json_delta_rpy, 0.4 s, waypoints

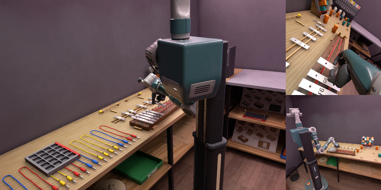R -89 -542 95, 8 -11 -99, -88 -48 -1, 9, tips 18 30 107, 18 62 109, 6 45 63, -10 43 56, -22 42 51. Base. Camera 498 742 670, -34 -88 -34, -92 38 -6

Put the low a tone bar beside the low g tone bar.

{"arm": {"position": {"x": 0.7, "y": 0.0, "z": -11.7}, "rotation": {"roll": -0.2, "pitch": 0.4, "yaw": -0.6}, "grip": 0.00, "thumb": {"thumb_x": 0.4, "thumb_y": 8.1, "thumb_z": -4.0}, "index": {"index_x": 1.9, "index_y": -8.9, "index_z": -4.7}, "middle": {"middle_x": 0.0, "middle_y": 0.0, "middle_z": -0.1}, "ring": {"ring_x": -0.1, "ring_y": 0.2, "ring_z": -0.1}, "little": {"little_x": 0.8, "little_y": -0.9, "little_z": 0.8}}, "base": {"forward": 0.2, "left": 0.1, "turn_left": 0.0}}
